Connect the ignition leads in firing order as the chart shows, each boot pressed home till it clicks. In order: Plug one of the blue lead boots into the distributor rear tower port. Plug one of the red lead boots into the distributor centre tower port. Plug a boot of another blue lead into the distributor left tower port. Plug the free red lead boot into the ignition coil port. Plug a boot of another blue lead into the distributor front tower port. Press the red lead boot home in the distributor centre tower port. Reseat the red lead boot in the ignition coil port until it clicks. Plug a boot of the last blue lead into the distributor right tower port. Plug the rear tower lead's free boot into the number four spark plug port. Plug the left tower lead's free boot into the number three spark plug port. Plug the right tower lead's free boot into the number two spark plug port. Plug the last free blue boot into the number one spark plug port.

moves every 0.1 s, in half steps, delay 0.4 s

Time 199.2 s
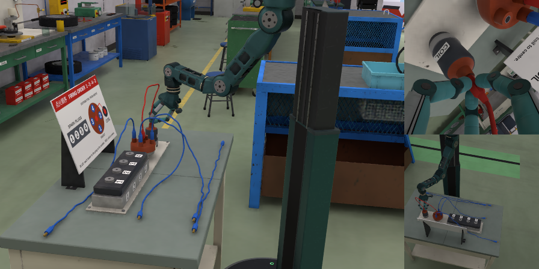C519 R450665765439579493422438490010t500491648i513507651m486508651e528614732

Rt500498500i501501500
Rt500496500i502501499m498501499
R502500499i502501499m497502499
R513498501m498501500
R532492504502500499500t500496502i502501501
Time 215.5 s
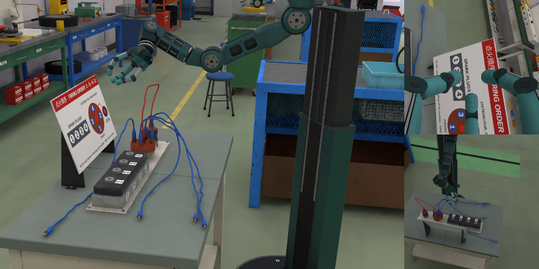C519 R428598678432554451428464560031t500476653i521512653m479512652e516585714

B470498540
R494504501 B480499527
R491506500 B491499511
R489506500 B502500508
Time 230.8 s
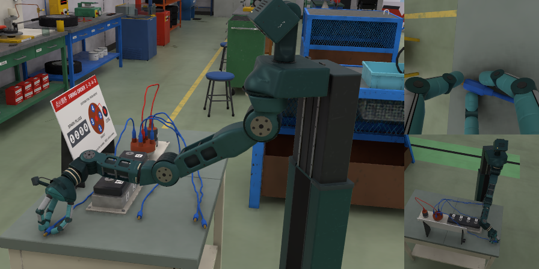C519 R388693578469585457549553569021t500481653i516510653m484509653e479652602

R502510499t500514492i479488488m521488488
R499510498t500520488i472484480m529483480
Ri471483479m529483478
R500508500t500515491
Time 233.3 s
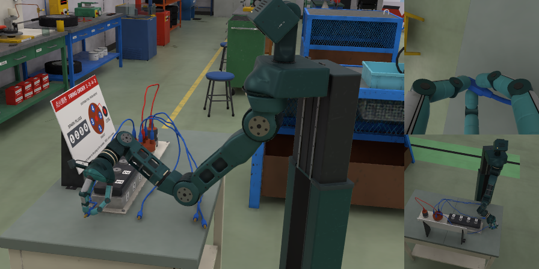C519 R419678581475585453539553575011t500489650i513508651m486508651e496670604

R501470502t500510495i473488482m528486481e498468501
R501458502i473488482m528486480e498460501
R500448500i473489482m528486480e496454502
R500448500t500509495i473489482m528487480e496452500
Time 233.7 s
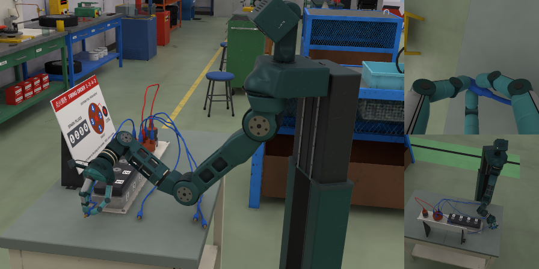C519 R419678581475585453539553575011t500489650i513508651m486508651e496669604

R502456499i473489482m528487481e498456501
R502460499i473489482m528487480e500458500
R500456500i473489483m528487481e498456501
R500456500t500508496i473490483m528487481e498456501
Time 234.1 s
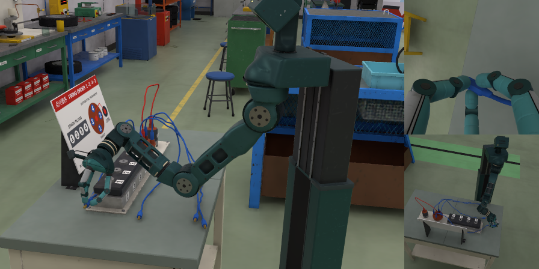C519 R419669582475585453539553575011t500489650i513508651m486508651e495661604

R500458500i473490483m528487481e498458501
R500460500i473490483m528487481e498458501
R500460500i473490483m528488481e500458500
R500460500i473490483m528488481e500458500
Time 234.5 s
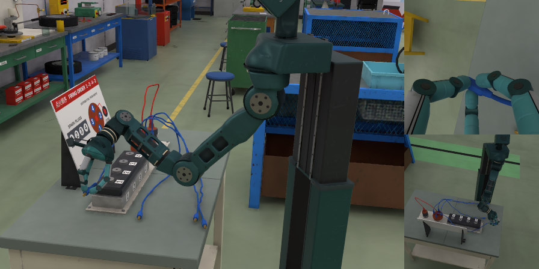C519 R419659582475585453539553575011t500489650i513508651m486508651e495651604

R500458500t500507496i473490483m528488481e500458500
R500458500i473490483m528488481e498458501
R500460500i473490483m528488481e500458500
R502468499i473490483m528488481e502460499
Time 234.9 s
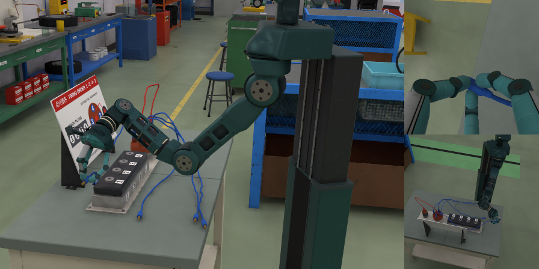C519 R419649582475585453539553575011t500489650i513508651m486508651e495640604

R502480499i473490483m528488481e504472498
R500492500i473490482m528488480
Rt500507497i473490482m528488480
Ri473490482m529488480
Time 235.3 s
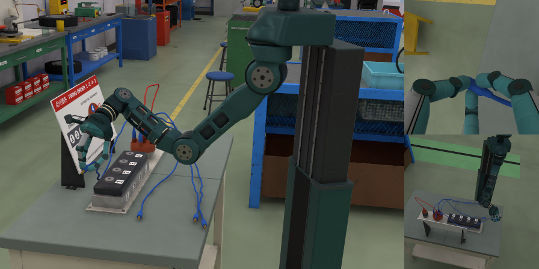C519 R419641582475585453539553575012t500489650i513508651m486508651e495633604

Ri472490482m529488480
Rt500506497i472490482m529488480
R502502499i473491483m528488480
R511516500t500505497i474491483m528488481
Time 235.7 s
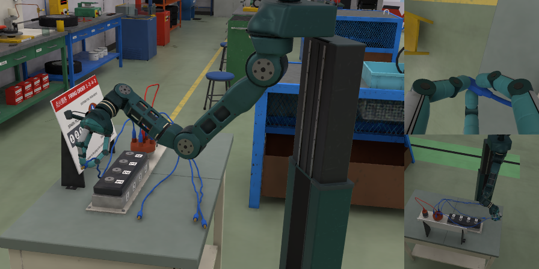C519 R419638582475585453539553575011t500489650i513508651m486508651e496629604

R523536503502498499500i474491483m528488481
R540564507500492500500i474492484m528488481
R556586508499488498500i473491482m528488480
R569602509499488498500i472490482m529488480
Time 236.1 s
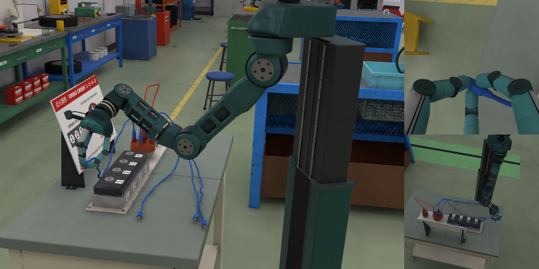C519 R420640582475585453539553575012t500489650i513508651m487508651e497630604

R574608509500490500500t500506497i472490481m529487479
R576610509500490500500i471490481m530487479
R573608508501492497500i471490481m530487478
R561606506502494499500i472491482m530487479
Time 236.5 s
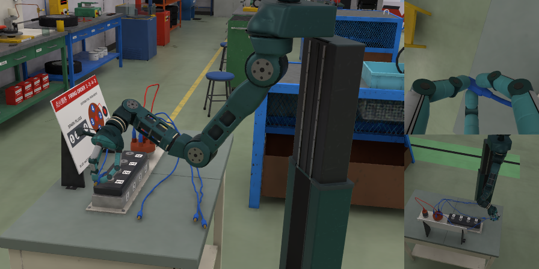C519 R431657583479585451534553578012t500489650i513508651m487508651e508638603

R545598504i472491482m530487479
R525574502500498500500t500505498i472491482m530487479
R509548500i472491482m530487479
R501522502502498499500i472491482m530487479
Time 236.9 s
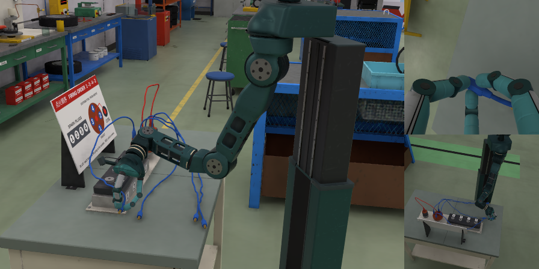C519 R447681585482585450529553580012t500489650i513508651m487508651e522645599

Ri472491482m530488479
Ri472491482m529488479
Ri473492483m529488480
Ri473492483m529488480
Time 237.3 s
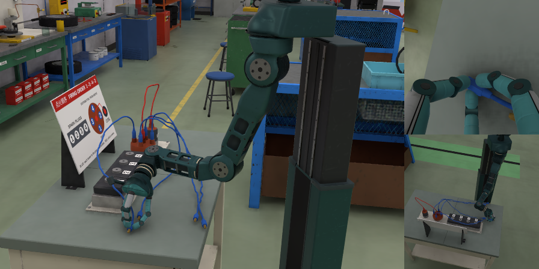C519 R450693585482585450528553580012t500489650i513508651m487508651e524646599

R500500500t500504498i473492483m529488480
Ri473492483m529488480
Rt500503498i481493489m521491487
R500500500498502501500t500501500i494498498m507497497
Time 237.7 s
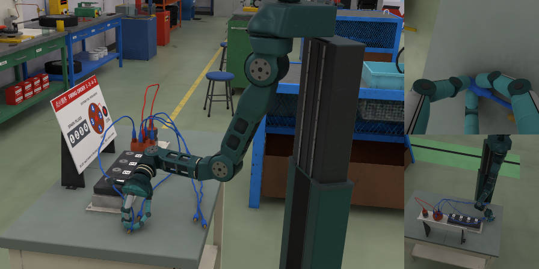C519 R450693585483585450528552580012t500489650i513508651m487508651e524645599

R499502498t500499500i501500500m499500500
hold
Rt500498500i501500500m499501500
Rt500497500i501501499m499501499
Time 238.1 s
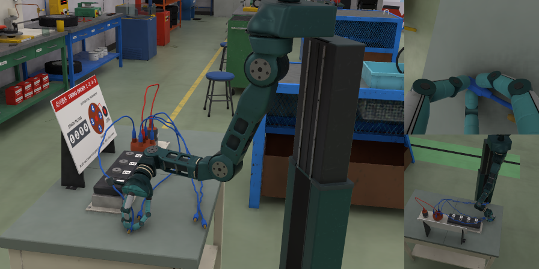C519 R450693585483585450528553580012t500489650i514508651m486508652e524645599

R500500500t500496500m498501499
R500494500496500502500t500491501i505503500m495503500
R499486503490498502500t500492502i507504501m494503501
R498478505481496506500t500494502i505503501m497502501
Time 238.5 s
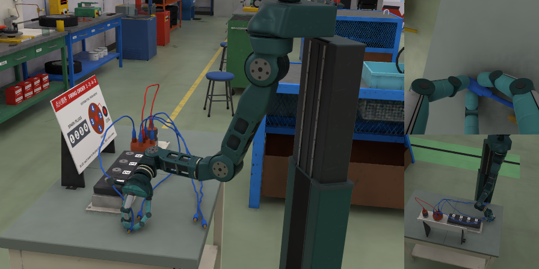C519 R450693585482585450528553580017t500487650i516509652m484509652e524646599

R497474508474494509500t500497501i501501501
R499480507471492508500
R498490505473494507500t500499500
R497498503479496507500
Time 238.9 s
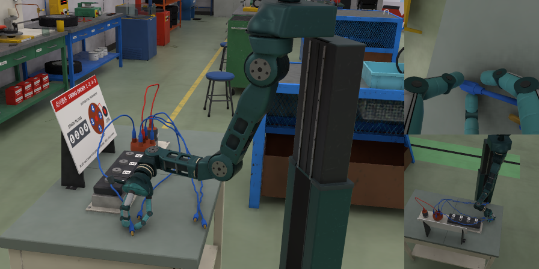C519 R450690585481580443526560576031t500478652i522512652m479512652e523645601

R499500503486496504500
hold
hold
hold
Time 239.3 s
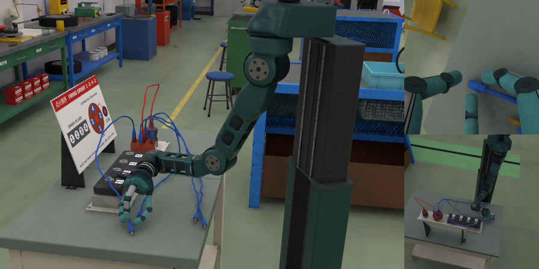C519 R449687586479566428518575563032t500476652i521512652m479512652e518642606

hold
R501500497502498499500
R502498495506494499500
R502496490511488500500
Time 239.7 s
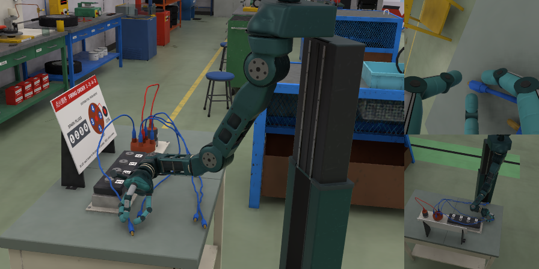C519 R449687586479564426517577562032t500476652i521512652m479512652e517641607

R503496488514484498500
R503496488518480497500
R502502490520480496500
R501514493516484497500
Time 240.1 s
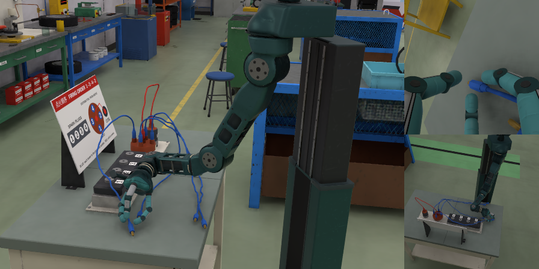C519 R449687585482567428516575565032t500476652i521512652m479512652e517641606

R502522495513486499500
R501524497
R499522498502498499500t500502500i498499500m502499500
R500516500t500508500i493496500m507496500
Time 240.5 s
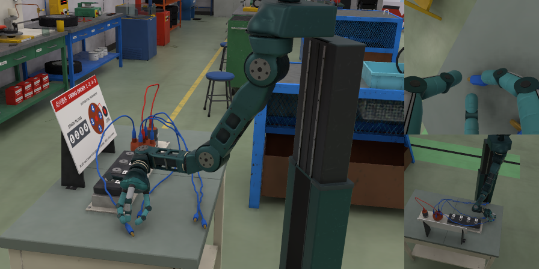C519 R450687583493576436507565576032t500476652i521512652m479512652e513640605

R502510499t500503499i498499499m503498499
Rt500510496i486492494m514492494
R501504497t500512494i483490491m517490491
R502504499
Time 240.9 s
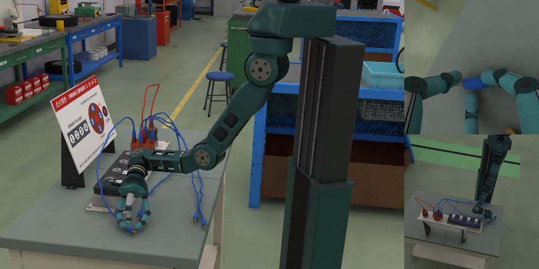C519 R450692583496579439504562579029t500477652i520511652m480512652e510639605

Rm513492492
R500504500t500503499i486492492m514492491
Ri485491491m515491491
Rt500504499i484491491m516491490
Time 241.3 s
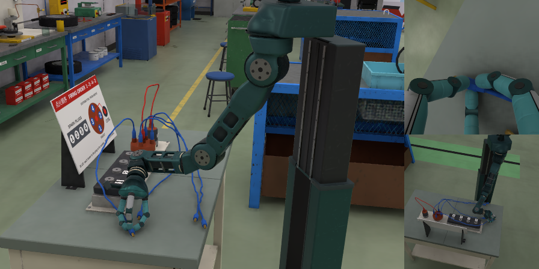C519 R451693583497579439504562579009t500492647i513507650m487508650e510639605

R500502500t500504498i483490490m517490489
Rm518490489
R500502500t500505497i483490489
R500500500i482490489m518490488
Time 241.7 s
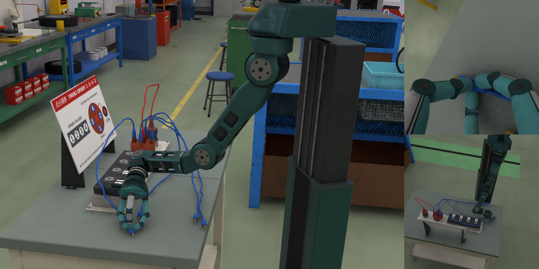C519 R451693583497579438504562579008t500492647i512507650m487507650e510638605

R500498500t500506497i481489488m519489488
R500484500t500506497i480489487m520488487
R497466503501500502500t500505497i479489486m522488485
R486442519507504506500t500504497i479488485m523487484
R477424538514508511500t500504497i478488484m524487483
